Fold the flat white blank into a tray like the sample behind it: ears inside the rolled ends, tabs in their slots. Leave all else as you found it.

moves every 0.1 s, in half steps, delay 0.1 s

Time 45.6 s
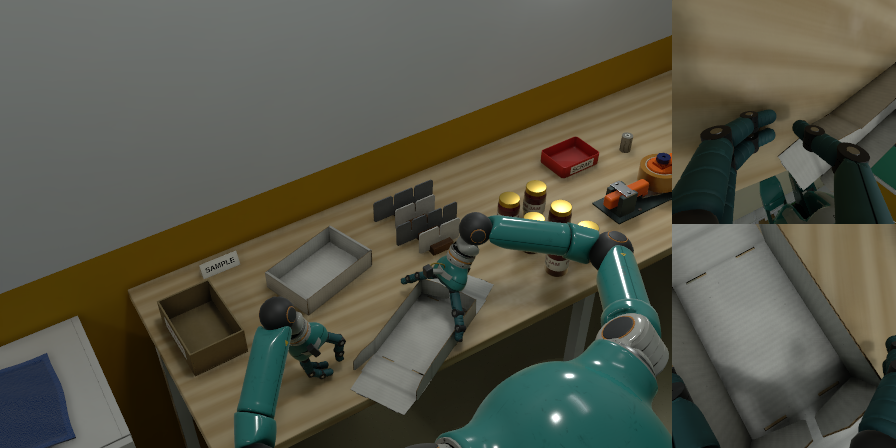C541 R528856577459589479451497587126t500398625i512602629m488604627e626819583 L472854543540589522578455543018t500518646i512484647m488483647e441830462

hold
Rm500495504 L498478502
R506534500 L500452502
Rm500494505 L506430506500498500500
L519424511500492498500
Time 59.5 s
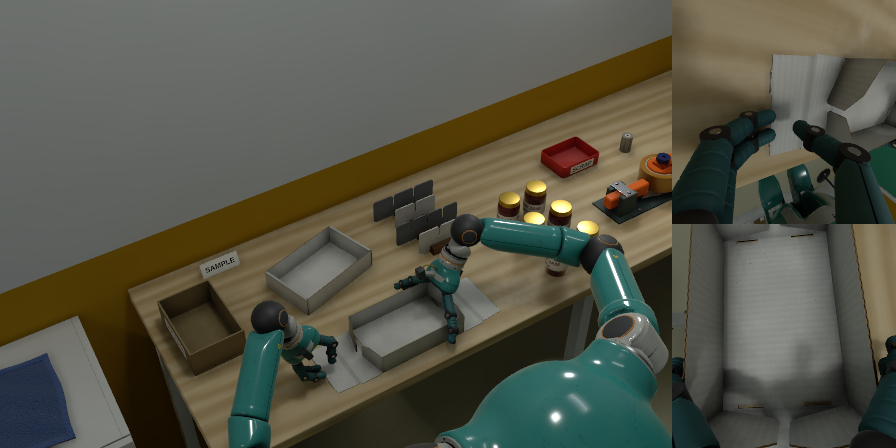C541 R525859576459588475450502587126t500398625i512602629m488601629e621822583 L468854541539589523576455546018t500518645i512483646m488484646e439829458

R502536500m500503497
R502534500
hold
hold
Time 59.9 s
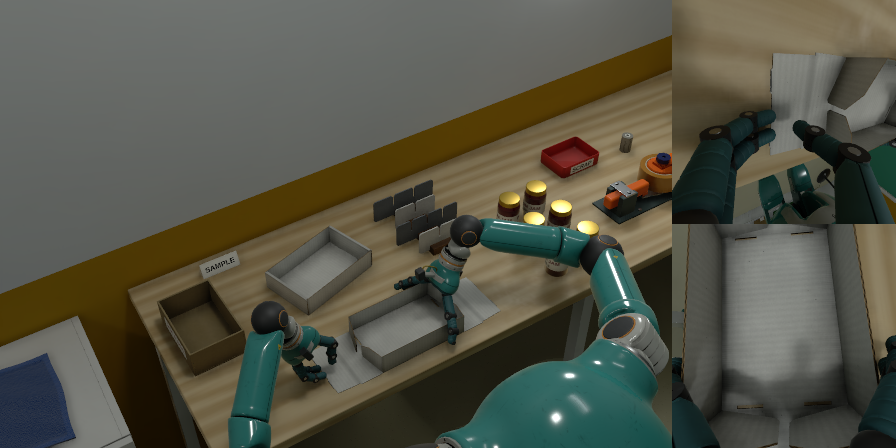C541 R525859576460588475450502587126t500398625i512602629m488601629e621822583 L469854541539589523576455546018t500518645i512483646m488484646e439829458

R500532500 L498502504
Rm500504496 L498506504
R500530500 L498510504
L498512504
Rm500505496 L498512504
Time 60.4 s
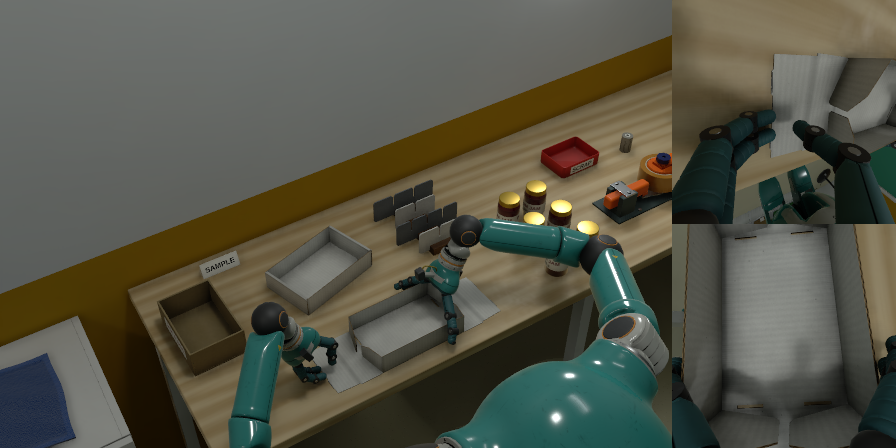C541 R525859576460588475450502587126t500398625i512602629m488601629e621822583 L468856541539589523576455546018t500518645i512483646m488484646e439829458

L498512504502500502500
Rm500504496 L498514504
L498502502500500500500
R500530500m500501499
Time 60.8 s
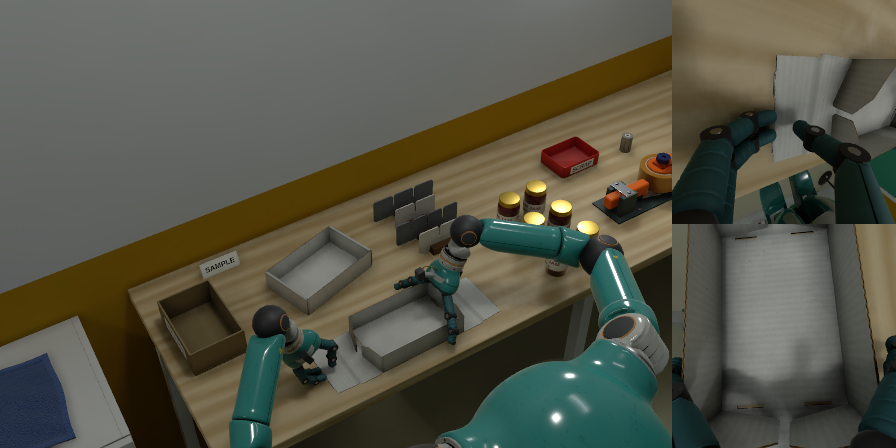C541 R525859576460588476450501587126t500398625i512602629m488604627e621822583 L468857541539589524576455546017t500518645i512484646m488485646e440830457

Lm500498501
Lm500499500
Rt500501501
Rm500500499 Li500499501
hold
Rm500500499 L502502506
L507502508
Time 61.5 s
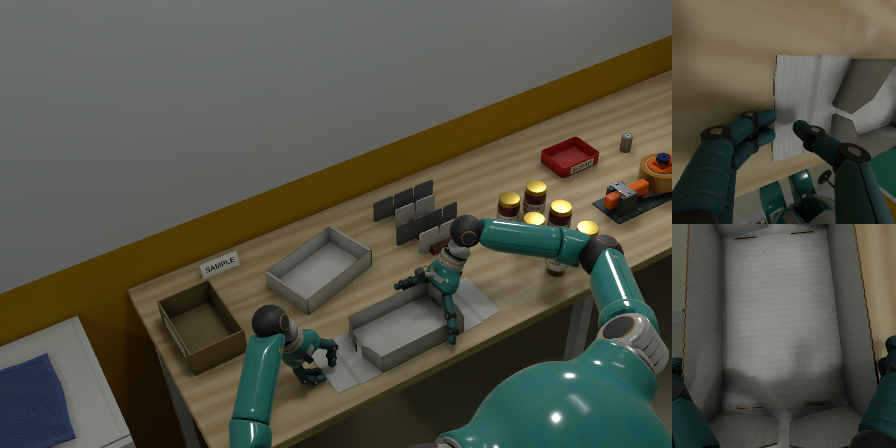C541 R525859576460588475450502587126t500398625i512602629m488601630e621822583 L468857541539589523576455546018t500518645i512484647m488483646e440830458

Rm500504497 L509502509i500498500
Rm500505496 L511502509
Rm500505496 L511504509
L498504502m500502500
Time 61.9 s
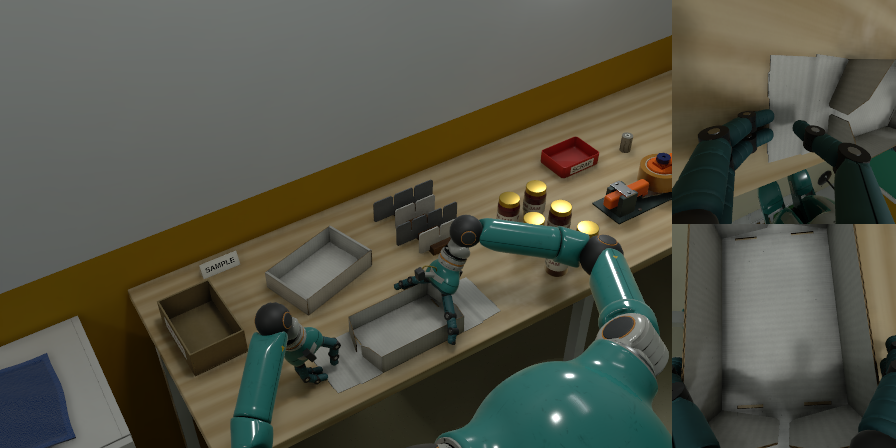C541 R525859576460588475450502587126t500398625i512602629m488603628e621822583 L470856542538589523576455546020t500518645i512481647m488481647e440830459

Li500502500m500504500
Rm500501499 Li500502500
hold
Rm500500499 Li500501500
Rm500499500
L502504504
L507504508
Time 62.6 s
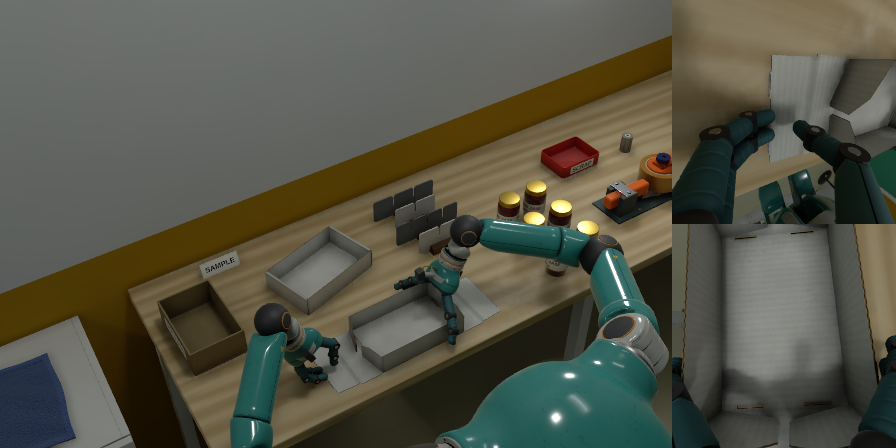C541 R525859576460588475450502587126t500398625i512602629m488601629e621822583 L469857542539589523576455546019t500518645i512483647m488482647e440830459

Rm500504497 L511502509i500501500
L511498509m500503499
Rt500502502m500504497 L511496509i500503500
L511492509i500505499m500506498
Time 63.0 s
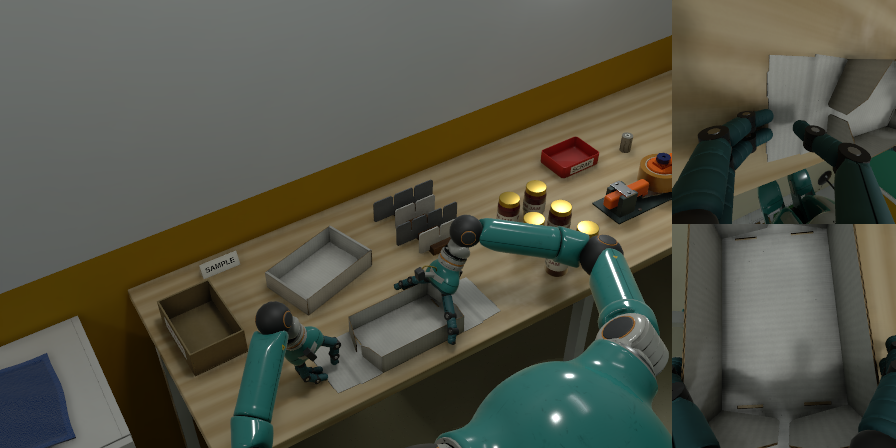C541 R525859576460588475450502587126t500398625i512602629m488603628e621822583 L470856542538589523576455546021t500518645i512480647m488480647e440830459

L511488509m500508498
L513484509i500508498m500510498
Rm500499501 L517482513i500510497m500511497
Rm500498501 L521480515i500511497m500513496
